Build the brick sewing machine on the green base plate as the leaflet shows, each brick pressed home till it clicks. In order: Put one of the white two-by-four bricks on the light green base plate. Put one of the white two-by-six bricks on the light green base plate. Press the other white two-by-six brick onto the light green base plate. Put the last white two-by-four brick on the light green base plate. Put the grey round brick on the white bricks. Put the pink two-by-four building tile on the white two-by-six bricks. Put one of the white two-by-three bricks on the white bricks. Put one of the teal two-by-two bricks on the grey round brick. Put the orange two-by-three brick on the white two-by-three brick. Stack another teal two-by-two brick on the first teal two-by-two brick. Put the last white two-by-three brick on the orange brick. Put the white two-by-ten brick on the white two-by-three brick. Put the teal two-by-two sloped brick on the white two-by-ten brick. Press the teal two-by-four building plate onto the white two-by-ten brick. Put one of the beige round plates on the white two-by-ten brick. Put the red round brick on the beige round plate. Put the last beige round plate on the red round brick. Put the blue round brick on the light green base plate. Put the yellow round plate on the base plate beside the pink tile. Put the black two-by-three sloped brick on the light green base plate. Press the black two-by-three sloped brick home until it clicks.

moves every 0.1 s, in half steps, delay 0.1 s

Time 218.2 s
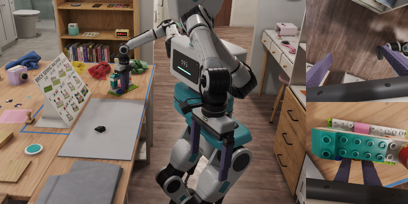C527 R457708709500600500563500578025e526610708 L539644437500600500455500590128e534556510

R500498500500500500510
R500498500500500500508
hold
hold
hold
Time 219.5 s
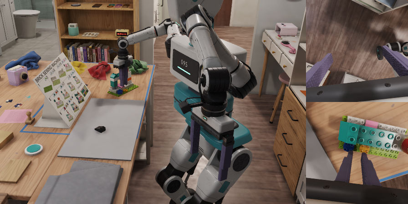C527 R455695699499600501554500584022e528608708 L539643437500600500455500590128e534556510

R486468412499464498500
R486476408499464498500
R487482407499464498500e459514499
R487486407499462498500
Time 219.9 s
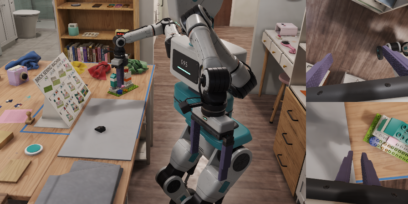C527 R452689679499600500529500596022e521609708 L539643437500600500455500590128e534556510

R484490406500462500500
R484494406500464500500
R484496406499464498500
R486498405499464498500
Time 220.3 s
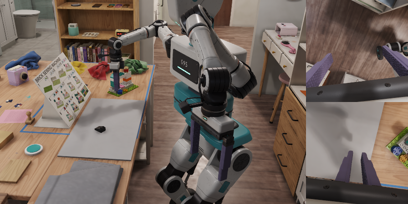C527 R449687659500600501501499600022e507612705 L539643437500600500455500590128e534556510

R486500405498464501500
R484502406498464501500
R484504406500462500500
R484506406499464498500
